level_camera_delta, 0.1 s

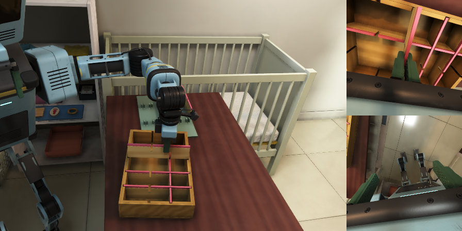R -393 367 534, 0 100 0, -75 0 -66, 110. L 24 650 714, -2 100 0, 3 0 -100, 4. Base. Camera 772, 4 58 81, 100 -7 0

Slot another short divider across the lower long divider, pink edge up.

R500500500 L500506500500500500496 B500500500
